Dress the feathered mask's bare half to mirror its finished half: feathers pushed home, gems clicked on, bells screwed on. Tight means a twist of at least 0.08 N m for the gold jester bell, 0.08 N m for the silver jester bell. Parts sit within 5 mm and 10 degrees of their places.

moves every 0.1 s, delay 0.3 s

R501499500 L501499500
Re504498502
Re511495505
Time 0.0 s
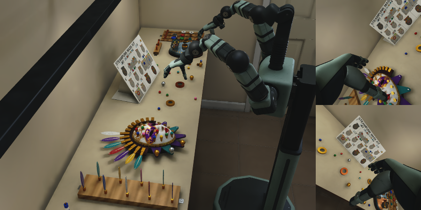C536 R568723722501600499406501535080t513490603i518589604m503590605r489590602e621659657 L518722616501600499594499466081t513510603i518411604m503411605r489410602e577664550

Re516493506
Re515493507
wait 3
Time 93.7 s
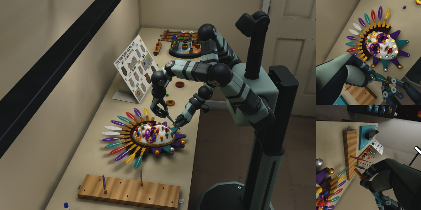C536 R517755563424564507487495401005t513531604i519548605m505548605r492534551e555667624 L504742565557581487578442477000t512468604i517457605m503459606r490462602e557671535

Rr500501498 Le508493512
Le507495512
L501500501e506496512
L501500501500500500500e505497512
Rr500501499 Le504497513
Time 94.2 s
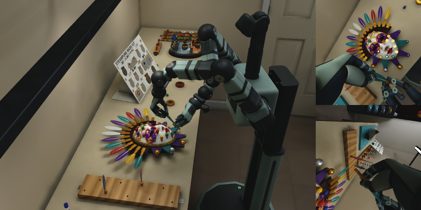C536 R517755563424564507487495401004t513531604i519548605m505548605r492534549e555667624 L504742565557581487578442477000t512468604i517457605m503458606r490462602e561667539

L501500500e503499513
Lt500491497i500505498e502500512
L502500500500501500500t500496499i500502499m500502499
L502500501501502500500t500501500i500499500m500499500
Lr500499500
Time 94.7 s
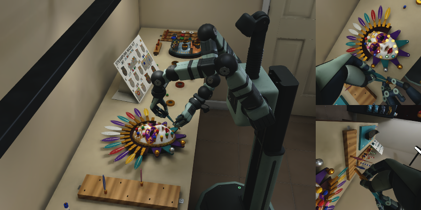C536 R517755563424564507487495401004t513531604i519548605m505548605r492536547e555667624 L504742565557581487578442477000t512468604i517457605m503458606r490462602e565665546

R501499501 L501500500t500501500i500499500m500499500r500498500
R502500508499501500500 L504500492501500501500i500499500m500499500
R503501517 L509501483501499503500t500502500i500497500m500497500r500497500
R501503527497505498500 L515502470500498506500t500507500i500493500m500493500r500494500
R497506533495510495500 L519502459500497509500t500510500i500490500m500488500r500484502
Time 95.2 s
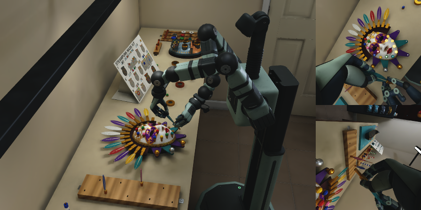C536 R517755563424564507487495401004t513531604i519548605m505548605r492536547e555667624 L504742565557581487578442475001t513470604i518455605m503457606r490461602e565665547

R492509535492515493500 L522503450501497510500t500511500i500488500m500489499r500482501
R489511534490518492500 L524504444502496511500t500507500i500492500m500490499r500487500e531486480
R488511530491517493500 L522504448501496510500t500503500r500493499e528490482
R489509525492515493500 L519503456501497509500t500499500r500498499e522493486
R490508524493514494500 L518504460500498508500e512496508
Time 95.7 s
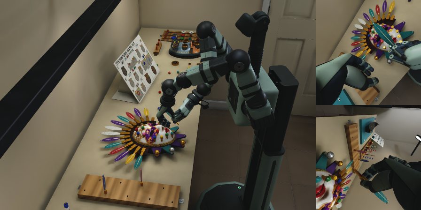C536 R515758577429570512473489404004t512531604i519548605m505549605r492536547e554667630 L512744548547588490585452478020t513478604i518446605m503447606r490447603e577658539

R489509528492515493500 L520504455500497508500t500499500e504498524
R488510534490517492500 L523503449501497510500e501500515
R487511536489519491500t503515495 L525503444502496511500e502500493
R486512535490519491500 L527504441502496511500e502500479
R486512534490519491500 L527506440501496511500e495502475
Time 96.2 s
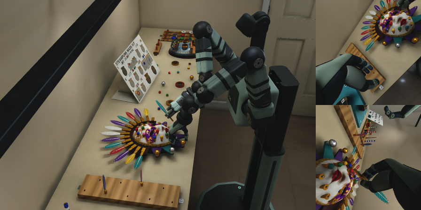C536 R509763591444581519445481419004t512531604i519548605m505549605r492536547e549669635 L523746522532595494593467483026t513480604i518442605m503441605r490441602e587654539

R486511535490520491500 L526506441501496511500e487506473
R485511536489520491500 L523505447501496510500e484509471
R485512537489519492500 L521504455501496509500e484511470
R486512537490519492500 L517502466501497507500e487510475
R486512537490519491500 L512501477500498505500e490509481
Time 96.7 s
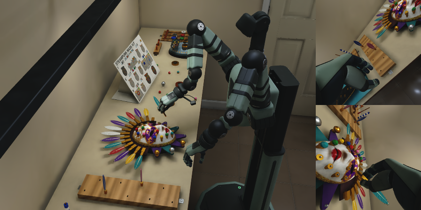C536 R501770610466592518417480448004t512531604i519548605m505549605r492536547e543673652 L536749492511599499599488489027t513480604i518442605m503441605r490441602e586655530

R486512536490519491500 L507501488e493505489
R487512535490519492500 Le496502496
R489517530491516493500 L501499501
R492523523493512495500 L501499501
R495527515496507497500
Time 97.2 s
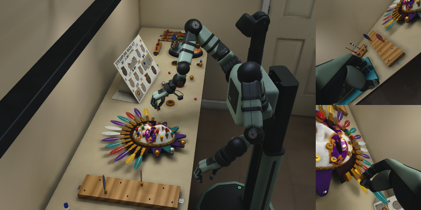C536 R493777629487599508402489484004t512531604i519548605m505549605r492536547e542680671 L543751476500600500600500493027t513480604i518442605m503441605r490441602e581660518

R498529507498504499500
R499526503e487521500
R500521500
R501512500
hold
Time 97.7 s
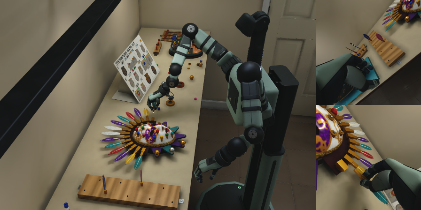C536 R489790639497600499400497505004t512531604i519548605m505549605r492536547e539690678 L543751476500600500600500493027t513480604i518442605m503441605r490441602e581660518

hold
hold
hold
R501499498500501500500
R501499496499503500500
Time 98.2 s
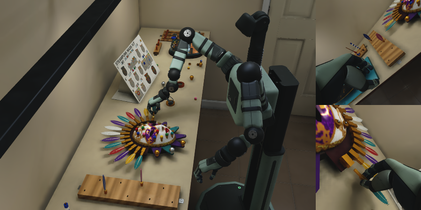C536 R489796639497600499400497505004t512531604i519548605m505549605r492536547e536695677 L543751476500600500600500493027t513480604i518442605m503441605r490441602e581660518

R501499495
R501499495499502500500
R501499495
R501500495
R501500495
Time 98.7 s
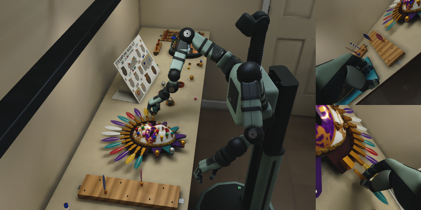C536 R489796637497600498400497508004t512531604i519548605m505549605r492536547e535694676 L543751476500600500600500493027t513480604i518442605m503441605r490441602e581660518

R500499495
R500499495
R501499495
R501499495
R500500495
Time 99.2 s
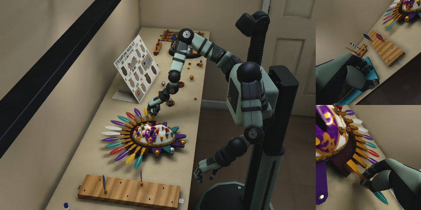C536 R489796634497600498400497508004t512531604i519548605m505549605r492536547e534694672 L543751476500600500600500493027t513480604i518442605m503441605r490441602e581660518

R500500494
R501499495
R501499495
R501500495
R501500497
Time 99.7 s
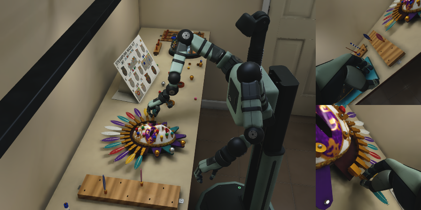C536 R489796631497600498400497509004t512531604i519548605m505549605r492536547e533694669 L543751476500600500600500493027t513480604i518442605m503441605r490441602e581660518

R501499500
hold
hold
hold
Rt504515494
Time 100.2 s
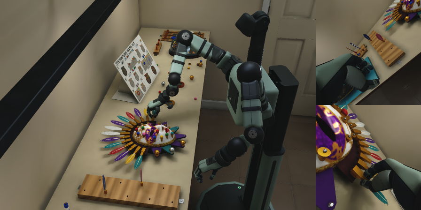C536 R489796630497600498400497509004t512531604i519548605m505549605r492536547e532694667 L543751476500600500600500493027t513480604i518442605m503441605r490441602e581660518

hold
Rt504514495m499493497
R501499500t501507498i500496499m500497499
R501498500t499500500i500501500m501500500
Rt500499500m501501500
hold
R501493500t500500499i500501500m499501500
R501483500t500499500i500501500m499501500
R502471504t500495500i500505500m499505500r500500501
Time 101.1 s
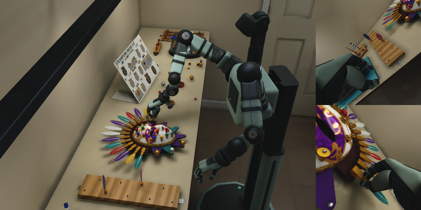C536 R489796630497600498400497508007t512530605i519550605m506550605r492536547e532694668 L543751476500600500600500493027t513480604i518442605m503441605r490441602e581660518

R503462509t501491500i500508500m500509500r500499504
R504464519t501488500i500511500m500512500
R505475531i500509500r500499504
R505487533t500494500r500499505
R504493526
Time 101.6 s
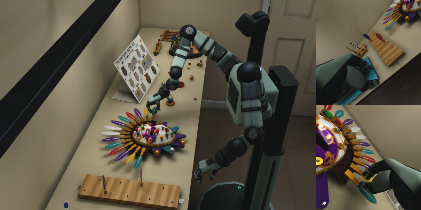C536 R489785631497600498400497508016t512525605i519554605m505555605r492536548e538686671 L543751476500600500600500493027t513480604i518442605m503441605r490441602e581659518

R503497516i501501500r500499504
hold
hold
R501499499
hold
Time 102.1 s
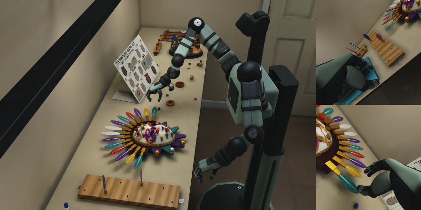C536 R490777645497600498400497508034t513516604i519563605m505564605r492534555e548684685 L543751476500600500600500493027t513480604i518442605m503441605r490441602e581660518

Rt500499500i499502500m500499500
Rt500493501i498509501m500490495
Rt500483501i496518501m499477480
Rt500479500i495519500m500475468
Rt500480498i495517497m501483465
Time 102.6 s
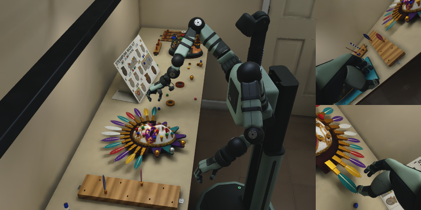C536 R490777645497600498400497508035t513516604i520563606m505563605r492534556e548684685 L543751476500600500600500493027t513480604i518442605m503441605r490441602e581660518

Ri496509497m502494476
Rm500499490
Rm500500496
Ri499499500m500500498
R501494503t500503501i499496501
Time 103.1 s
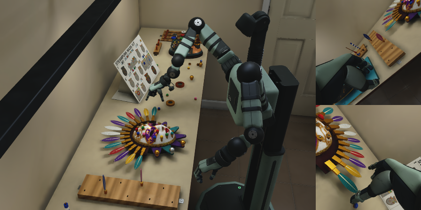C536 R490777645497600498400497508057t512492604i514587605m505536567r492534556e548684685 L543751476500600500600500493027t513480604i518442605m503441605r490441602e581660518

R502486506t500507501i500493501e510499509
R504489517500499500500t500510501i500492500e516504519
R506501531500497499500t500511500i500492499e520513530
R507511544501496499500t500511500e526524539
R507517553501496500500t500511500i500495499e533533543
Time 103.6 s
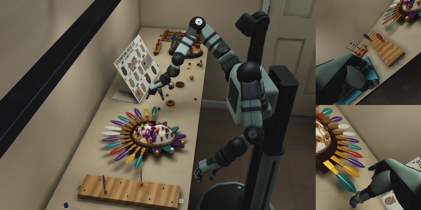C536 R490775646497600498400497509054t512492604i512581606m505536563r492534556e550684687 L543751476500600500600500493027t513480604i518442605m503441605r490441602e581660518

R507519557500496500500t500511500i500493500e538540542
R509519556501496499500t500511500i500491500e539542536
R509517547501496499500t500499500i500498500e534538526
R507513535501497500500t501504499i501494499m500500499r500500499
R504511527501498500500t500498500i500498500r500500499e512506505
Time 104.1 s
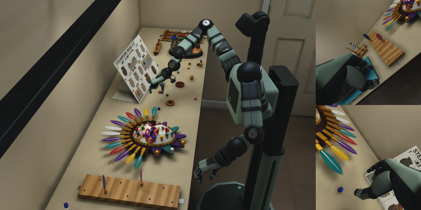C536 R493780669498600498400498502032t512509605i512571605m505536563r492534556e566697707 L543751476500600500600500493027t513480604i518442605m503441605r490441602e581660518

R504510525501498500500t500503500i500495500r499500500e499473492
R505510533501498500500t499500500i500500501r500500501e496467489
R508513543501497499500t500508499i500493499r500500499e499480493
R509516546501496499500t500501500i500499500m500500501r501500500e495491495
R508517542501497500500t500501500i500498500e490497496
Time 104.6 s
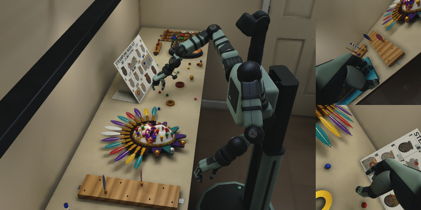C536 R495788688499600499400499497024t513513604i513564605m505536562r492534555e576705714 L543750476500600499600500493027t513480604i518442605m503441605r490441602e581660518

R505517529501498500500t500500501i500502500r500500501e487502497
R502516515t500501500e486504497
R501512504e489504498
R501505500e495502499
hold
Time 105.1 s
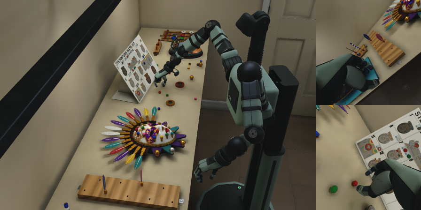C536 R498796709500600500400500491020t512516604i513561605m505536563r492534555e573699711 L543750476500600499600500493027t513480604i518442605m503441605r490441602e581660518

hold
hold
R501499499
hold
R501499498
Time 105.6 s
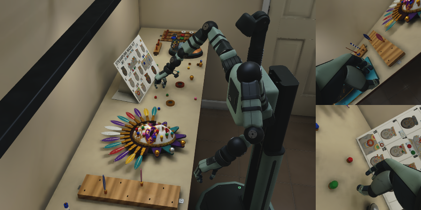C536 R498800711500600500400500491019t513517604i513562605m505536563r492534556e570700710 L543751476500600500600500493027t513480604i518442605m503441605r490441602e581660518

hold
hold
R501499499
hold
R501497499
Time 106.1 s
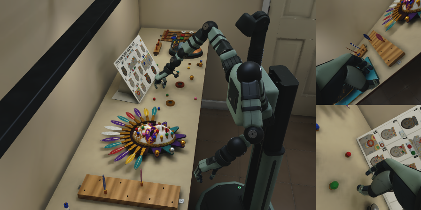C536 R498800710500600500400500491019t513517604i513562605m505536563r492534556e570700710 L543751476500600499600500493027t513480604i518442605m503441605r490441602e581660518

R500490497e496491495
R497483491e492482489
R490486477e487485488
R483493463499499501500e482494489
R481500459e479500490
R483504463e478503490
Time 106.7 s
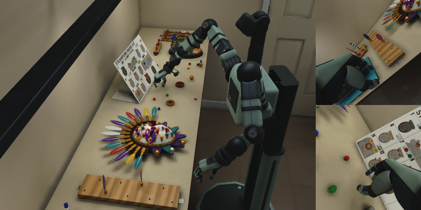C536 R496795708500600500400500491019t513517604i513562605m505536563r492534556e569696708 L543751476500600499600500493027t513480604i518442605m503441605r490441602e581660518

R489509475e481507493
R495513488e487509497
R499509497e493508500
hold
hold
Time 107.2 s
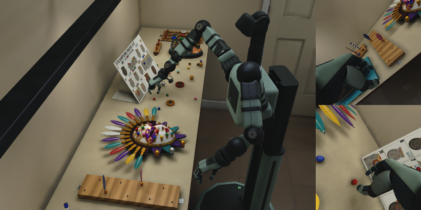C536 R488798690500600500400500491019t513517604i513562605m505536563r492534556e559695703 L543751476500600500600500493027t513480604i518442605m503441605r490441602e581660518

hold
hold
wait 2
R502499501
hold
hold
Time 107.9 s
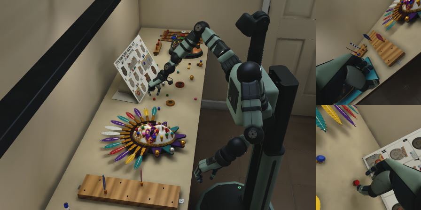C536 R488799690500600500400499491019t513517604i513562605m505536563r492534556e558697703 L543751476500600500600500493027t513480604i518442605m503441605r490441602e581660518

hold
R501509500t500503500i500498500
R501517500501500499500t500505500i500496500
R500519500
R500515500t500504500i500496500
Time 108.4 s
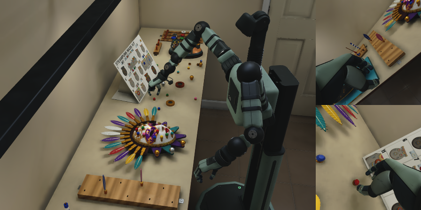C536 R488800690499600500400499491019t513517604i513562605m505536563r492534556e558697703 L543751476500600500600500493027t513480604i518442605m503441605r490441602e581660518

R501509500t500504500i500496500
hold
Rt500503500i500496500
Rt500503500i500496500
Rt500504500i500496500
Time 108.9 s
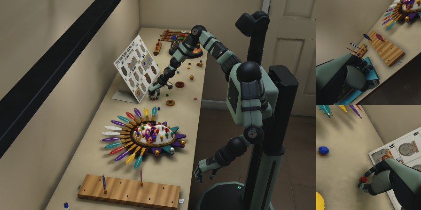C536 R488808690501600500400501491010t513524604i513556605m505536563r492534556e554703702 L543751476500600499600500493027t513480604i518442605m503441605r490441602e581660518

Ri500496500
Rt500501500i500499500
Rt500505498i501495498m500500498r500500498
R501498500t500506498i501494498m500500497
R501495500t500508498i501492498r500500497
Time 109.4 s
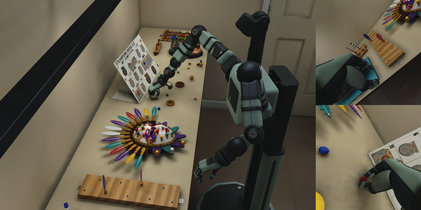C536 R488808690500600500400500491005t513526605i513553606m505536563r492534556e554703703 L543751476500600499600500493027t513480604i518442605m503441605r490441602e581660518

R501486499m500500497
R501477498m500500497r500500498
R500466493500499500500t501507498r500500498
R498460485500497500500m500500497r500500498
R493468466500494500500
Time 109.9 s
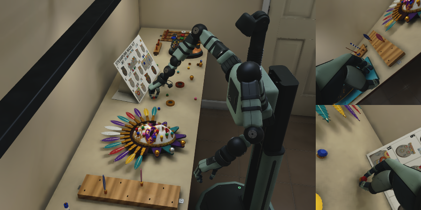C536 R488804690500600500400500491004t513527604i513552605m505537559r492534553e555701702 L543751476500600499600500493027t513480604i518442605m503441605r490441602e581660518

R489481448500491500500m500500497r500500498e485487481
R486488440500489500500
R486490439500488500500
R487490438500488500500
R488490439500488500500m500501500r500501499
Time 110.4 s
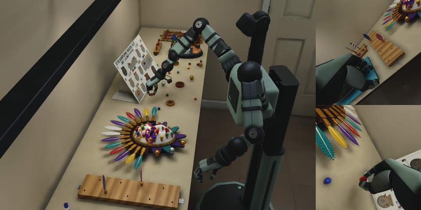C536 R485789674500600500402500480004t513527604i513552605m506537555r492534550e555690696 L543751476500600499600500493027t513480604i518442605m503441605r490441602e581660518

R487489439499488500500
R487489439499489500500
R486489439500489500500
R487490440500488500500
R487490440499488501500
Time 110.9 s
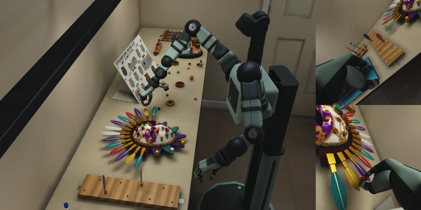C536 R478784641500600500409500459005t513527604i513552605m506537554r492535549e543685680 L543751476500600499600500493027t513480604i518442605m503441605r490441602e581660518

R487490442499489501500
R489492448500490500500
R491495457500492500500
R494504473500495501500
R498511488500497501500
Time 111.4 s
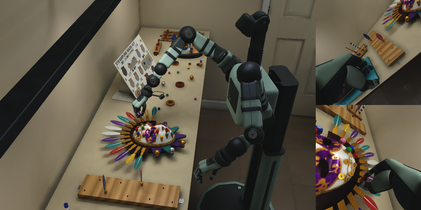C536 R471779609500600500419500441005t513527604i513552605m506538554r492535549e535685659 L543751476500600500600500493027t513480604i518442605m503441605r490441602e581659518

R500509497
R501503501499500500500
hold
hold
R501499501
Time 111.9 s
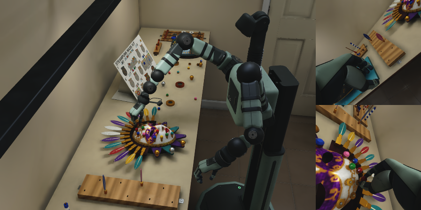C536 R469782598500600501424501436005t513527604i513552605m506538554r492535549e531689649 L543751476500600500600500493027t513480604i518442605m503441605r490441602e581659518

hold
R500499502
hold
hold
hold
R502500502
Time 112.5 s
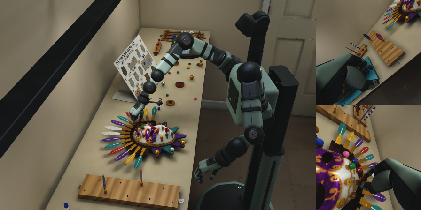C536 R469782598500600500423500436005t513527604i513552605m506538554r492535549e531689650 L543751476500600500600500493027t513480604i518442605m503441605r490441602e581659518

R502502503500500501500e498504505
R502503503
R502504503
R502504502
R501503501
R501503501
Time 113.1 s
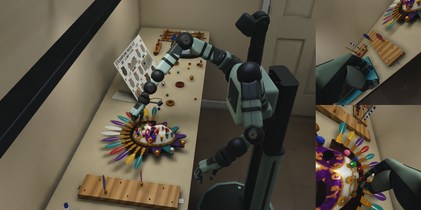C536 R469783599500600500423500436005t513527604i513552605m506538554r492535549e530690651 L543751476500600500600500493027t513480604i518442605m503441605r490441602e581659518

R501504501
R501503501
hold
hold
hold
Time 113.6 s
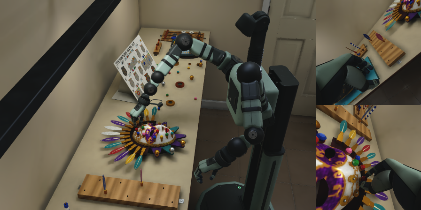C536 R469786599499600500423500436005t513527604i513552605m506538554r492535549e530691651 L543751476500600500600500493027t513480604i518442605m503441605r490441602e581659518

hold
R502501501
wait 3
R501501501500501500500t500503499i501496499
R501501501500502500500t499500500i500499500
Rt500499500i500501500
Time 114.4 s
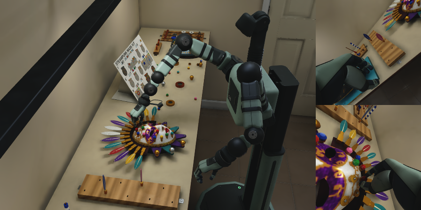C536 R469786599499600500423500436005t513528604i513552605m506538554r492535549e530692651 L543751476500600500600500493027t513480604i518442605m503441605r490441602e581659518

hold
Rt501499500i500501500
R501499501i500501500
R501495501t500495500i500505500
R501491500t500494500i500507500m500500502r500499503
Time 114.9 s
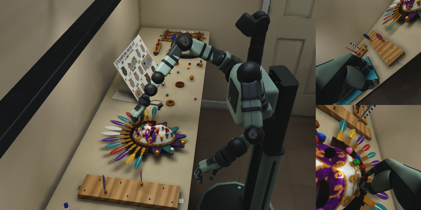C536 R469786599500600500422500437007t513526604i513553606m506538555r492535549e529692651 L543751476500600500600500493027t513480604i518442605m503441605r490441602e581659518

R502490500500499500500i500505500m500499506r500499505
R502490501500498500500m500499506
R501494501t500498500r500500504
Rm500500503
Rr500500502
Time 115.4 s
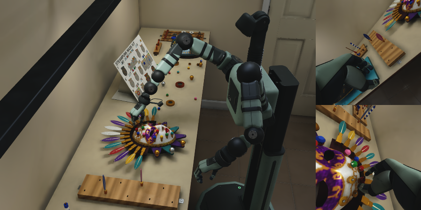C536 R469783599500600500423500436015t513520604i513560606m506537558r492534552e530690651 L543751476500600500600500493027t513480604i518442605m503441605r490441602e581659518

hold
R501499501t500502500i500497500
R501499501500501500500t500505500i500494500
R501499501499502500500
R501499500499501500500t500504500i500494500
R501500501500499500500t499504500i500494500
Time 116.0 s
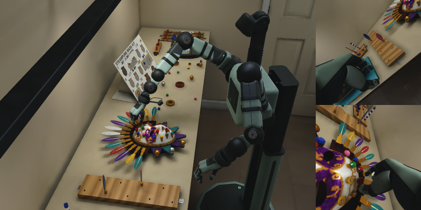C536 R469782599500600500423500436015t513520604i513559606m506537562r492534555e531689651 L543751476500600500600500493027t513480604i518442605m503441605r490441602e581659518

R500500501i500494500
R500500501500499500500t499504500
Rt500504500
Rt500504500
R501500501i501496499
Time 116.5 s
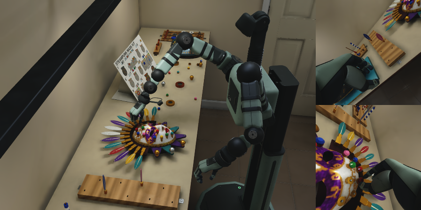C536 R469782599500600500423500436004t512526604i513550606m506537562r492534555e531689651 L543751476500600500600500493027t513480604i518442605m503441605r490441602e581659518

R501502501t501506498i502492497m500500499r500500498
R501504501t500501500i500500499m499500500r499500500
R502505501i499502500r500500501
R503507502i499502500m500500501r500500501
R503508502t501504499i501496499m500500499
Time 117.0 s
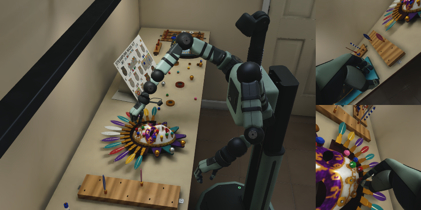C536 R469783599500600500423500436000t513531604i514545605m506537562r492534555e530690651 L543751476500600500600500493027t513480604i518442605m503441605r490441602e581659518

R503510503t501505498i501493498m500500497r500500498
R503512503
R503514503m500500497r500500497
R504516504i501494498m500500497
R501500501500500499500r500500498
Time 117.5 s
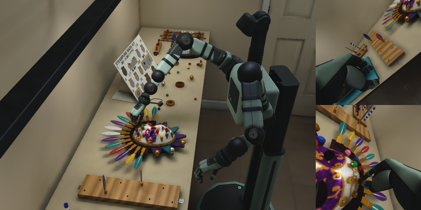C536 R469784599499600499423498436000t512532604i514547605m505537560r492534555e530691651 L543751476500600500600500493027t513480604i518442605m503441605r490441602e581659518

Rr500501498
R500501501
hold
Rt501505499
hold
